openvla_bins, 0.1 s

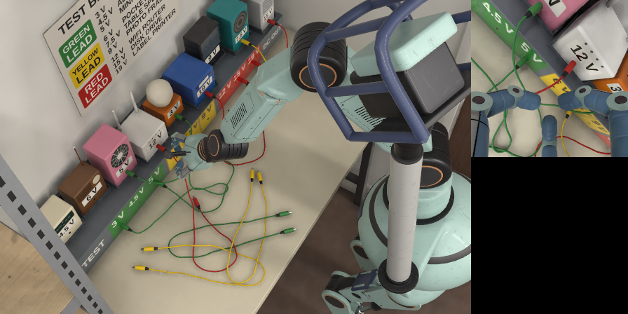R -141 0 1664, -49 12 86, 31 -90 30, 23, tips 0 -20 133, 17 9 132, -17 10 133. Base. Camera 1541, -7 -53 -84

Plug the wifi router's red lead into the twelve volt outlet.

135 139 124 128 139 135 42 128 128 128 128 128 128 128 128 128 128 128 128
